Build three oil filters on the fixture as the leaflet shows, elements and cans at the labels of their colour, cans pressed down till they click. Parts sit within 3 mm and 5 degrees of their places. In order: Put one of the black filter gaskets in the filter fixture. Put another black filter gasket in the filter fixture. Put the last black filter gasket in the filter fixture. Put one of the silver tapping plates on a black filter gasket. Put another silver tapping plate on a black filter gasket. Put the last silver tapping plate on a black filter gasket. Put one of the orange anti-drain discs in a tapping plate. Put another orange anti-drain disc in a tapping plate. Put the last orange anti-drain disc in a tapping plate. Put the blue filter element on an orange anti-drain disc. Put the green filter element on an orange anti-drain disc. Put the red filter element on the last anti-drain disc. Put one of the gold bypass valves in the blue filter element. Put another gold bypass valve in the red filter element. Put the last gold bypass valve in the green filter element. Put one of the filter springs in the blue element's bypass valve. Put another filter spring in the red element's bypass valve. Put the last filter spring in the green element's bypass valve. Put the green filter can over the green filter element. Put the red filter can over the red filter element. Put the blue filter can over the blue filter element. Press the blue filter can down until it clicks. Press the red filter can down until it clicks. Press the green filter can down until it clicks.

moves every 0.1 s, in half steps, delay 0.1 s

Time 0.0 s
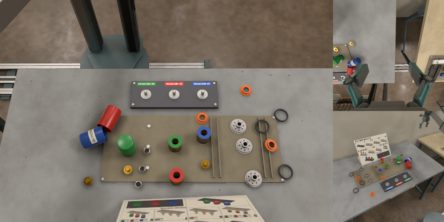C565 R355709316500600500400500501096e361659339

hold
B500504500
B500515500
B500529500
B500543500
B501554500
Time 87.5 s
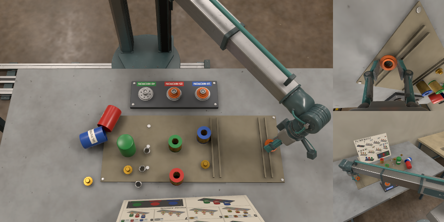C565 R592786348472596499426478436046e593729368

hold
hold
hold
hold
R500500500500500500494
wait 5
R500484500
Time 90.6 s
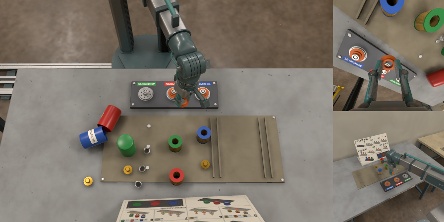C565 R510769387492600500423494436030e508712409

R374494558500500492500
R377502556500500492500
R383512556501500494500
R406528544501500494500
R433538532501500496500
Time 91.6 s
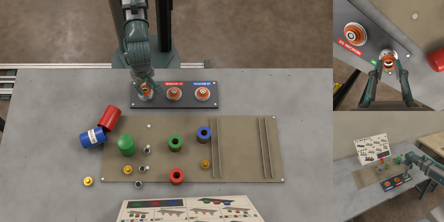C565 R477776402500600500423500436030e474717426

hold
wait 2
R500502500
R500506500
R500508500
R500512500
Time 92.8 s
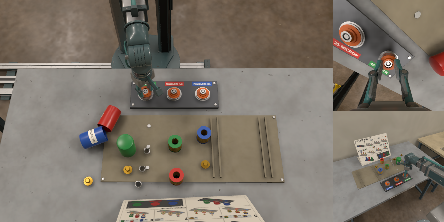C565 R477780402499600500423500436030e474720426

R500514500
R500512500
hold
hold
R500502500
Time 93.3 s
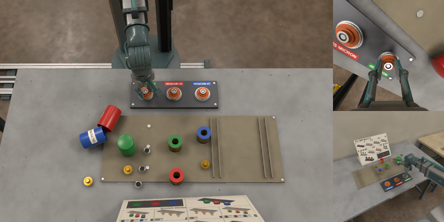C565 R477782402500600500423500436030e474722426

hold
hold
R500502500500500498512
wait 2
R500500500500500500500
hold
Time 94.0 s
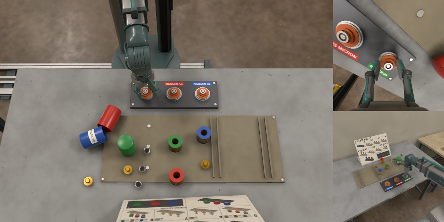C565 R477782402500600500423500436043e474722426

hold
R500492500500500500519
R500476500
R512454490
R530434474
R558430452
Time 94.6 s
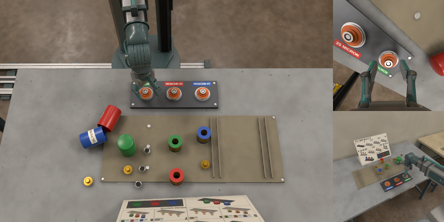C565 R478777401500600500423500436062e474719426

R579442432
R596458419
R603472415
R606478411
R608482412
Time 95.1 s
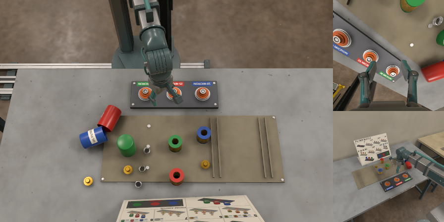C565 R496767386500600500423500436062e488710412

R608484412
R608486412
R606490411
R606496411
R594510421
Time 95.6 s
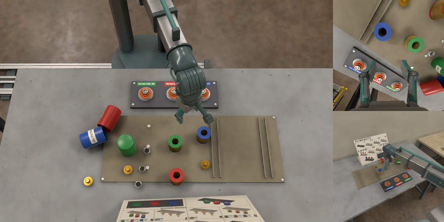C565 R518764367500600500423500436062e508707393

R573526439
R546536461
R522536483
R510526494
R502516500
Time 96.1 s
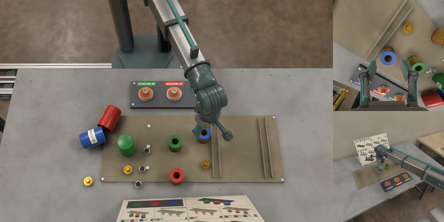C565 R530769357500600501423500436062e521711380

R500508500
hold
hold
R500502500
hold
hold
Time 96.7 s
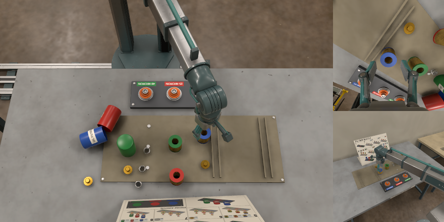C565 R531771357500600500423500436062e521713380

hold
R500514500
R498528502
R498542502
R500548500
R500540500
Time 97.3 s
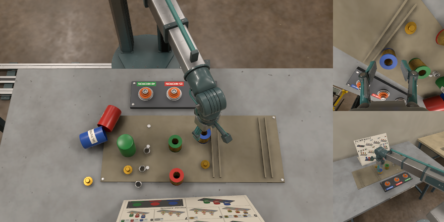C565 R530775357500600500423500436062e521717380

R500530500
R500518500
R500510500
hold
hold
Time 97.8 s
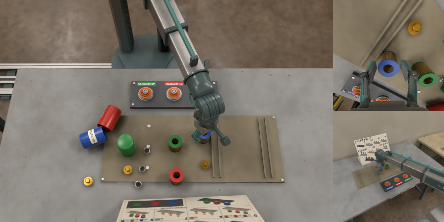C565 R530781357500600500423500436062e521722380

R500500500500500500480
hold
R500502500
hold
hold
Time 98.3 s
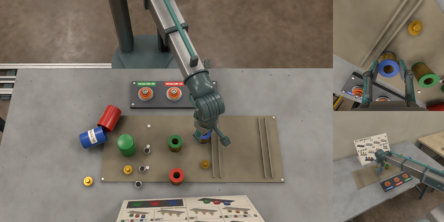C565 R530781357500600500423500436048e521722380

hold
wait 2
R500486500
R501470506
R502448529
R501436558
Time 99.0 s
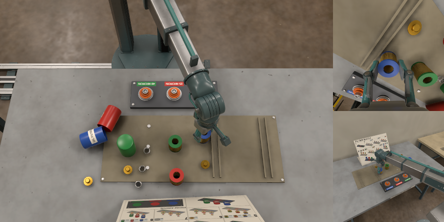C565 R531779357500600500423500436048e521721380

R503438589
R504448610
R505462624
R505472630
R503480630
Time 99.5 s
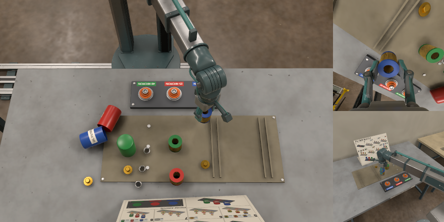C565 R531768375500600500423500436048e521711398

R504490626
R504508601
R503522570
R502528537
R500526516
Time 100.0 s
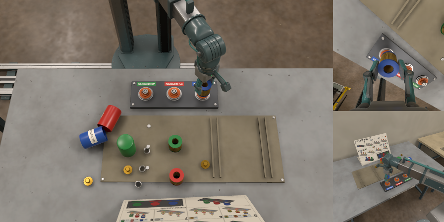C565 R532767399500600500423500436048e520710421

R501516504
R500510500
R500506498
R500504500
hold
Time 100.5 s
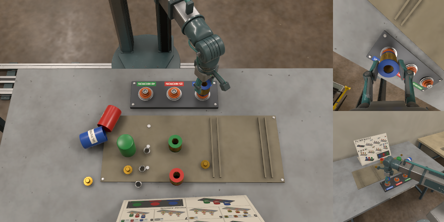C565 R532770401500600500423500436048e520713423

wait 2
R500502500
R500504500
R500506500
R500508500
R500510500
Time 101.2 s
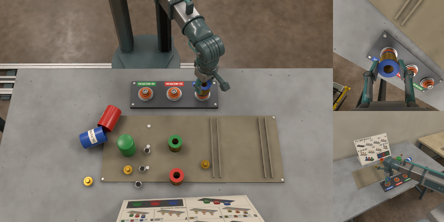C565 R532771401500600500423500436048e520713423

R500510500
R500510500
R500508500
R500508500
hold
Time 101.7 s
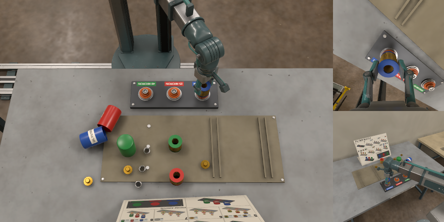C565 R532773401500600500423500436048e520715423

hold
R500502500500500500512
hold
hold
hold
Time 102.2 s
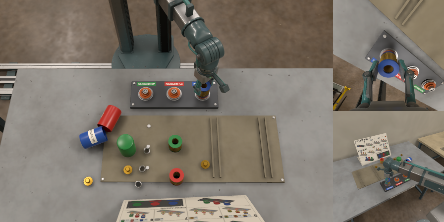C565 R532774401500600500423500436053e520716423

hold
hold
R500498500
R500486500
R498468498
R496440491500500500503
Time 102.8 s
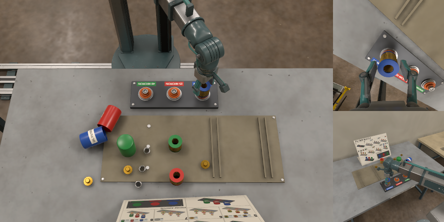C565 R532773401500600500423500436060e520715423

R488420479500500500503
R474422451500500500503
R458438421
R445466397
R440488386
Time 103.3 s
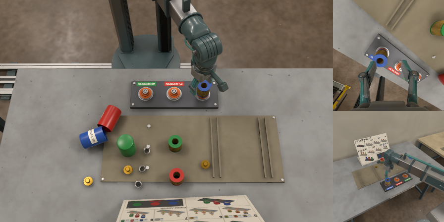C565 R527759392500600500423500436063e517704417

R438502384
R438510384
R438516384
R438520384
R441526388
